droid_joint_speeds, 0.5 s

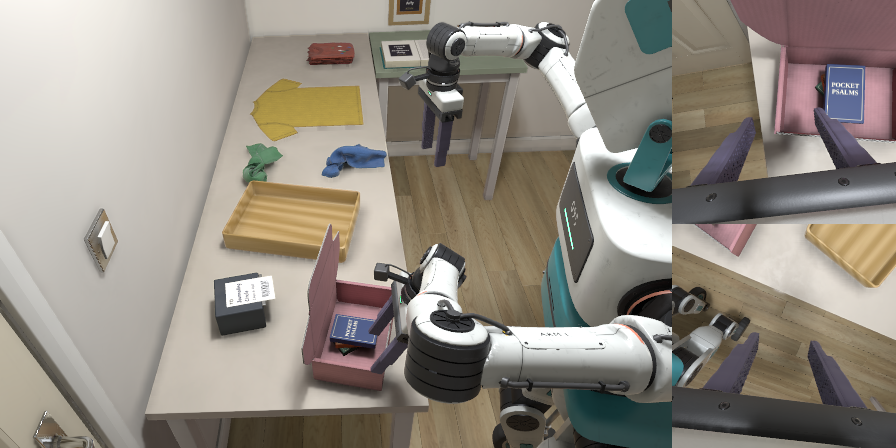R joints 127 68 -104 112 110 -103 18, 380 -329 335, 0 0 -100, 44 -90 0, 66. L joints 103 21 -118 117 -114 72 115, 447 85 130, 40 8 -91, 20 -98 0, 79. Torso joints 397. Base. Camera 380 675 988, 17 -73 -66, -98 -20 -3

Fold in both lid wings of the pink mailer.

[-0.19, -0.03, 0.04, -0.03, -0.13, 0.33, -0.42, 0.65, 0.11, 0.20, 0.04, -0.10, 0.28, -0.20, -0.88, 0.63, 0.000, 0.000, 0.000, 0.000]
